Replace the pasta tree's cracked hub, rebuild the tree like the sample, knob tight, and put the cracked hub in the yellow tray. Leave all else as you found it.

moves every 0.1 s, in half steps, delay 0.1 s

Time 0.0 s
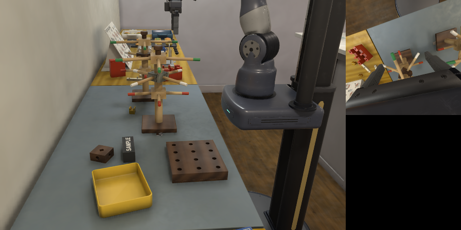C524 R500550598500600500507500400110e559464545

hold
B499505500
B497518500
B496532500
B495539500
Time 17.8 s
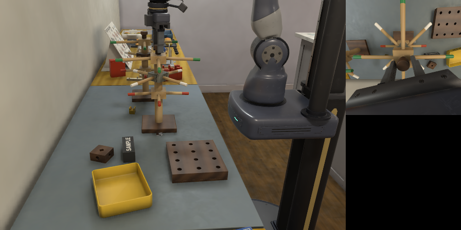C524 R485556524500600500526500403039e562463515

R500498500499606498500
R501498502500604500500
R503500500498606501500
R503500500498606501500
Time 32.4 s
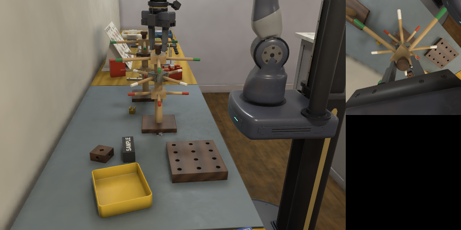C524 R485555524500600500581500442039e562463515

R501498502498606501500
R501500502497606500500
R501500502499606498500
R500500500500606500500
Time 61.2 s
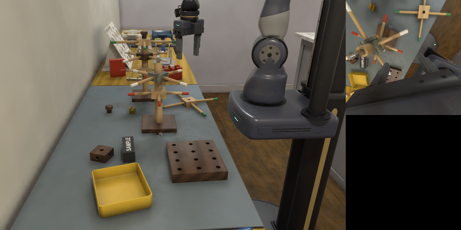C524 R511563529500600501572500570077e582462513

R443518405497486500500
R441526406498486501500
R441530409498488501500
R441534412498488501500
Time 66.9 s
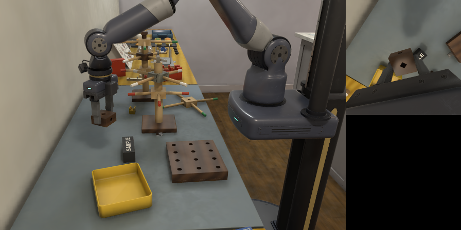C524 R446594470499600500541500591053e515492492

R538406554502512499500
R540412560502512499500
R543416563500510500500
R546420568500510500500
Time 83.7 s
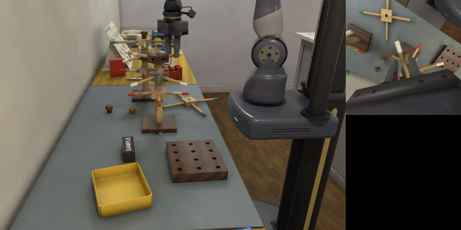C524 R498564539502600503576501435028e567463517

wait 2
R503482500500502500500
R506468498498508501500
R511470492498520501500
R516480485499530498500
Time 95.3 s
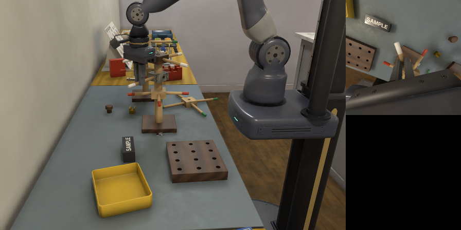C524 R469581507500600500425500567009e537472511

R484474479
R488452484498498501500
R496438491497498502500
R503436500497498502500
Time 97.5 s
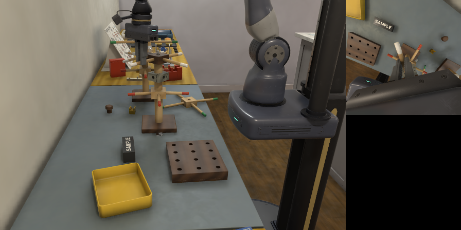C524 R471564509497600497424500565009e548467513

R514498515
R514500515
hold
hold
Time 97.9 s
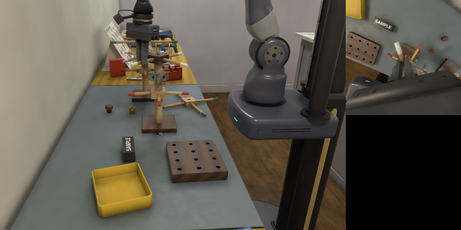C524 R472564509496600496424500565009e549467513

R508500507
R502500503503500498519
R501498502
hold
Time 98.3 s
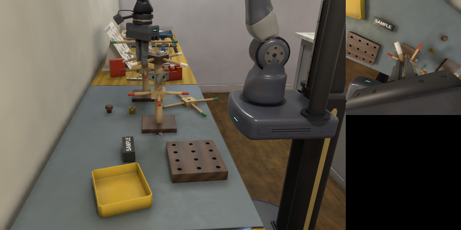C524 R472564509497600497424500565014e549467513

hold
hold
hold
R503480500497500502540
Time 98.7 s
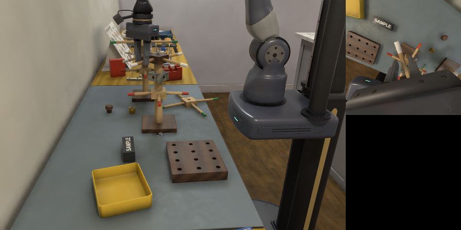C524 R472563509498600497424500565028e549467513

R505460504494500505540
R516448521487502512540
R529452538481502517500
R546466553475500519500
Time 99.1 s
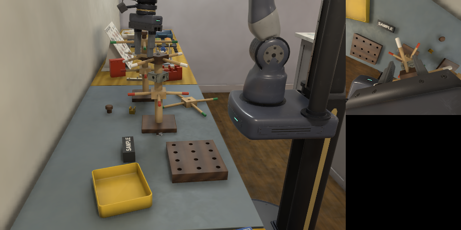C524 R474555512491599490425499566053e555465514

R550486560475500519500
R544510555477500520500
R534530542481500517500
R520536523486500511500
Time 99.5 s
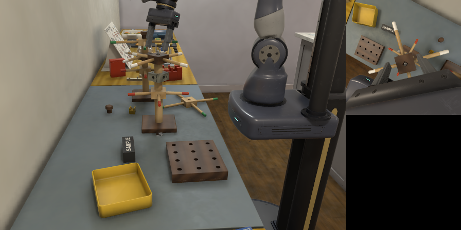C524 R484554523476593473425500566071e569462516

R507532510494500505500
R501520502498500501500
hold
hold
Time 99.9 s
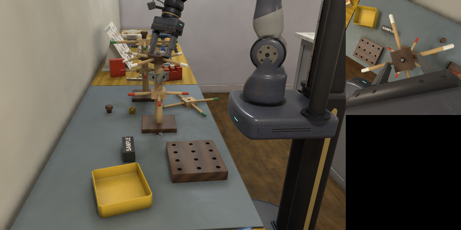C524 R486560525472591468425500566071e569462518

hold
R499500498
R499502498500500500460
R500504497500500500460
R502502499500500500460
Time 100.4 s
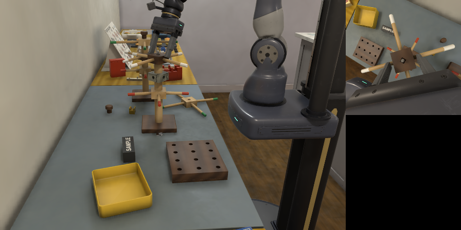C524 R486560525472591468425500566064e568462518

R500500500500500500460
R503498500500500500490
R503498500500500500490
R503496500500500500490
R503476500
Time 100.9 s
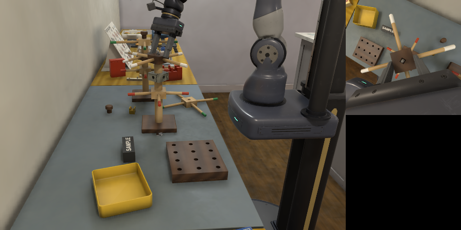C524 R485560524472591468425500566053e568462518

R503452500
R503438500
R497432500
R480432497498496501500
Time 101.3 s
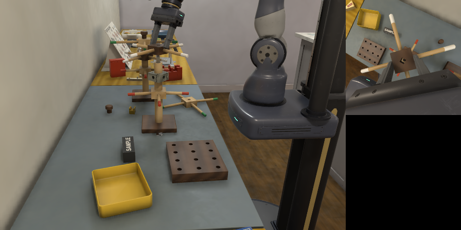C524 R486550524472591469425500566053e573462516

R461436495498494501500
R433452491500492500500
R409472486500490500500
R399502483500490500500
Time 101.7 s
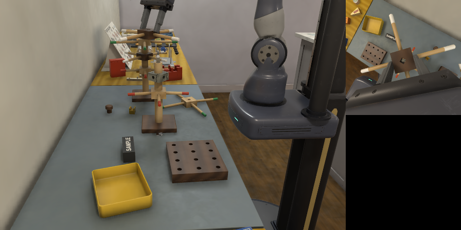C524 R475538523474591467421500562053e569462517

R402528484498492501500
R411550485498492501500
R420566488500492503500
R432582489501490502500
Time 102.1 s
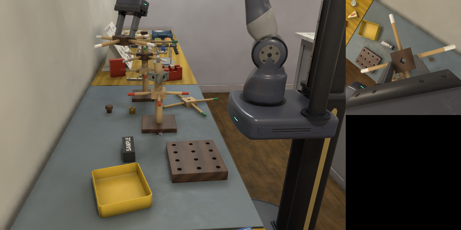C524 R454545520477591465417501556053e549467521

R443590491501492502500
R452594493500492503500
R461598495498492501500
R469602496500490500500
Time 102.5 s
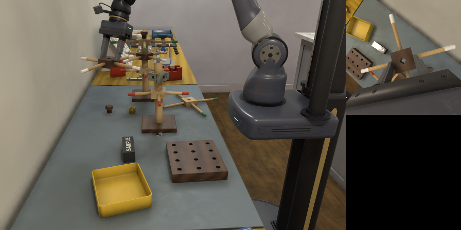C524 R441565518479591464414500550053e531476523

R476604495500490500500
R480602497501492502500
R486604498501492502500
R490606497500490500500
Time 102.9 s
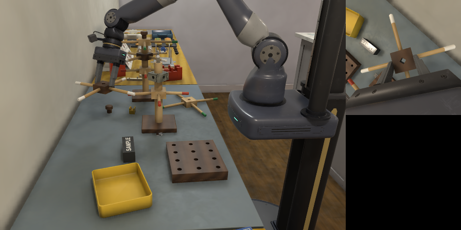C524 R436588518482591463410500544053e517487525

R493604498498490501500
R496602501498492501500
R498598501500492500500
R500578500
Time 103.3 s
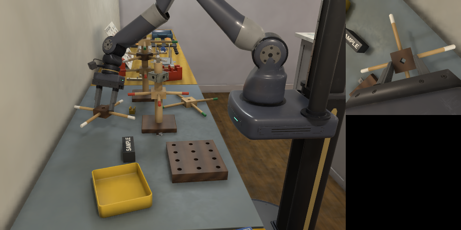C524 R434612517484590460407500538053e506500528

R502554499501496502500
R503534500
R503524500
R503512500
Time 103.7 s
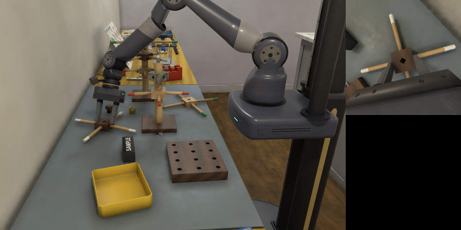C524 R434623517485591461406500535053e500509528

hold
hold
R501502502
R500498500500500500518
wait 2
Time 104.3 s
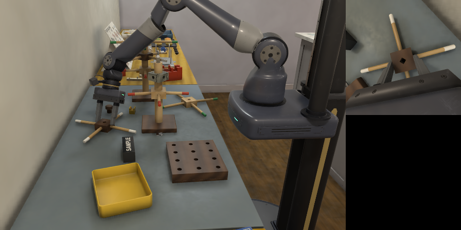C524 R434623517485591460406500535056e500510529

hold
hold
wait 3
R503496500
hold
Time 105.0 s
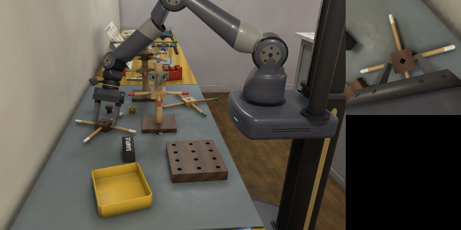C524 R434623517485591461406500535071e500510528

hold
hold
R503476500
R503450500
R506428501503494500500
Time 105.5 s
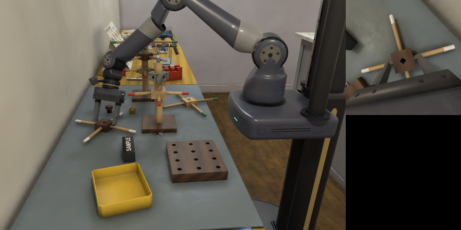C524 R434621517485591461406500535071e501509528

R510418503506488498500
R520406503510484497500
R531400504513480498476
R539398505513478498500
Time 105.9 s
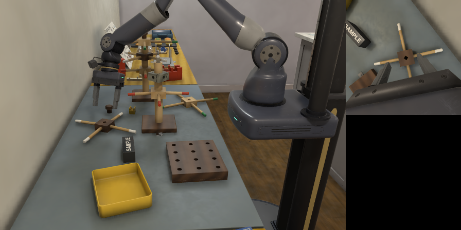C524 R436604517489593464404500528071e508498526

R544400509515478496500
R550402510515478496500
R554404509513478498500
R557408509512478499500
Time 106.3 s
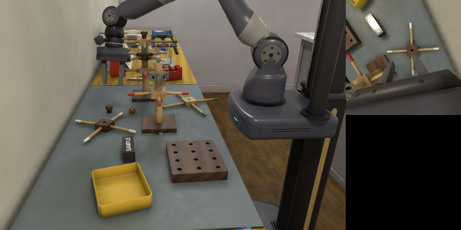C524 R445582519496596473401499512047e520484523

R560410510512478499500
R566410510514480499500
R568416511514480499500
R574418512513478500500
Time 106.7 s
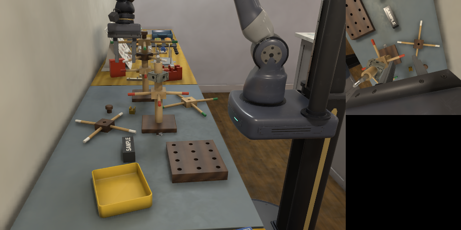C524 R458563521500598482400499496047e535473520

R577424512514478502500
R580440512514480502500
R580460512511482502500
R566498510508484501500
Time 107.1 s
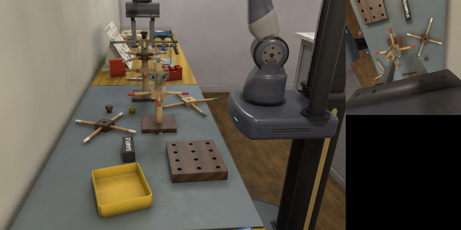C524 R475547523501600493402499480047e554465517

R546532508508486501500
R524558505507488500500
R510568503506492501500
R504570502
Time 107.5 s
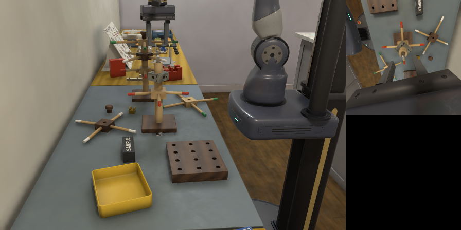C524 R485552524500600499405500470047e563463515

R501566502
R500558500
R500548500
R501528502
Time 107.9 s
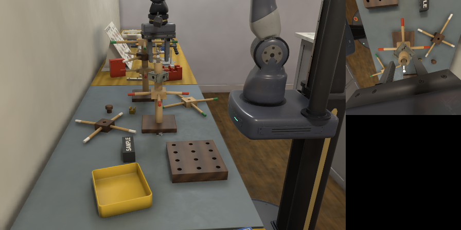C524 R485567524500600500405500469047e557464516

hold
hold
hold
R500502500
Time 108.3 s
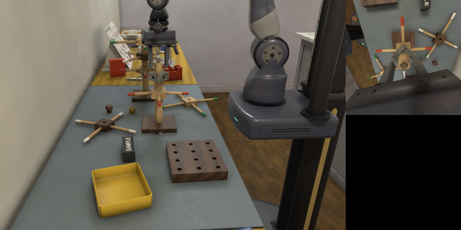C524 R485570524500600500405500469047e555465516

R500504500500498500460
R500502500500498500460
R500500500500500500460
R500500500500500500467
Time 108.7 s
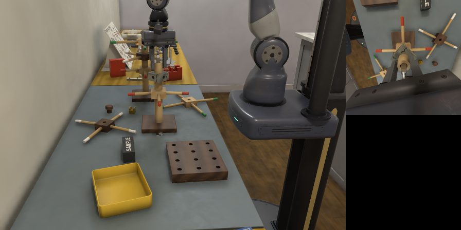C524 R485571524500600500405500468029e555465516

hold
hold
R501496502
R501476502
R501454502
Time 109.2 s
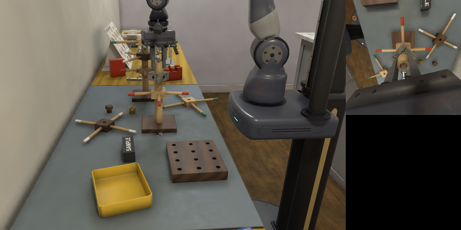C524 R485570524500600500405500468028e555465516

R502440499
R502434499
R501432502
R500434500
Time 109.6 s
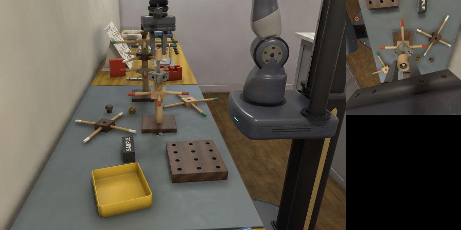C524 R485557524500600500405500468028e561464516

R496444498
R491462492500496500500
R473496478500490500500
R458530464500486500500
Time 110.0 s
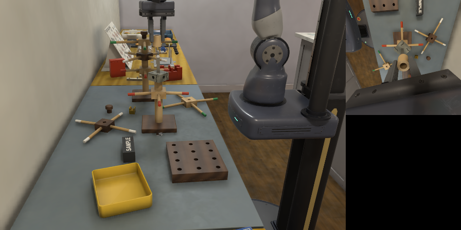C524 R484547523500600500406500466028e564463515

R446558456500484500500
R442572454498482501500
R443580455498480501500
R446582456500480500500
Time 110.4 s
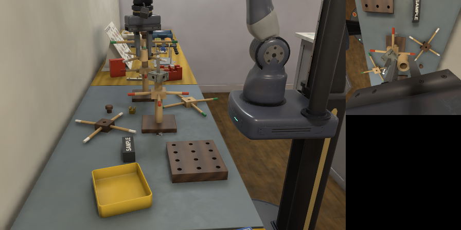C524 R472560514500600500411500454028e551466514

R446584456500480500500
R449584456498480501500
R451586459500480503500
R453586461500480503500
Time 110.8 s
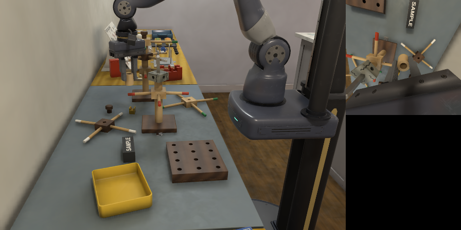C524 R460578504501600500419501441028e533474510

R453588461498480501500
R454586462498482501500
R456588465500482500500
R459590466501480502500
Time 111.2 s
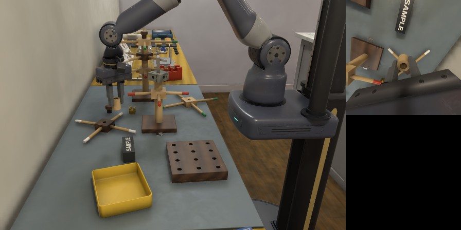C524 R449598496501600500428500430028e517487505

R463592468500480503500
R468590471498482501500
R479572483498486501500
R490552493498490501500
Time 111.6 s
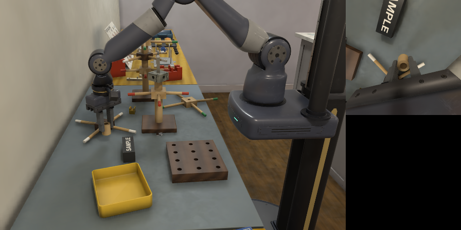C524 R441618489501600500439501421028e504502500

R499534498
R501524502
R501510502
hold
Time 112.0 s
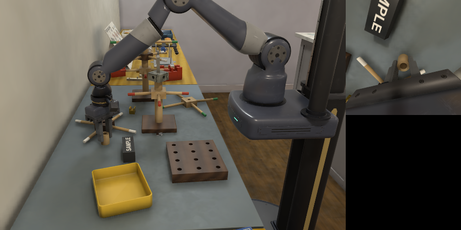C524 R440625489500600500442500419028e501509499

hold
R501500502
R501498502500500500520
hold
R503496500
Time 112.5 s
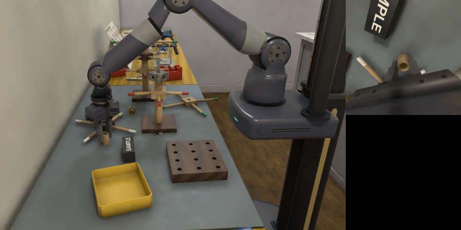C524 R440625489500600500442500419034e501509499

hold
hold
hold
R501474502
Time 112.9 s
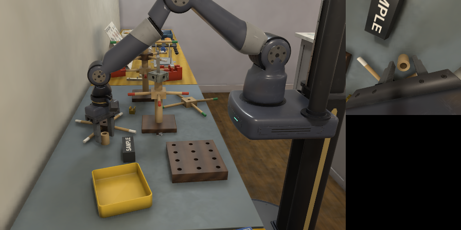C524 R440624488500600500442500419048e501508499

R501448502
R505426504499500498500
R510414507495502494500
R518402514493502490500
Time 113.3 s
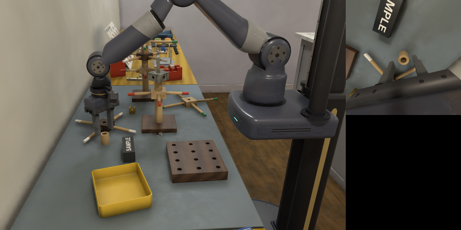C524 R440615489500600500442500419048e504503500

R526396521494502489500
R535396526493504488500
R541400531492504489523
R545400536492502489500
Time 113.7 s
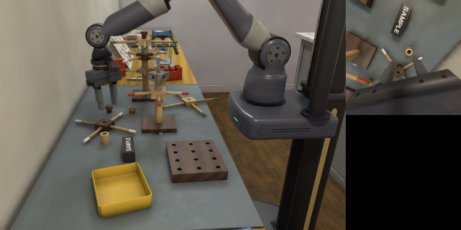C524 R445593492508600494440500420048e512491505

R547402539492502489500
R550406542493502488500
R554408544493502488500
R555414546492504489500
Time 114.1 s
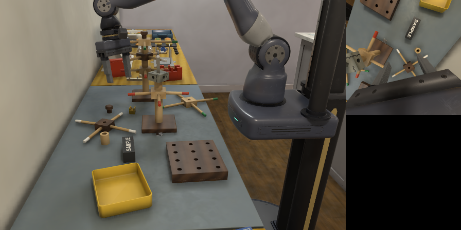C524 R455572500515598488438500421071e524481511

R559414551492504489500
R563420553492502489500
R567426555492502489500
R569440558493502488500
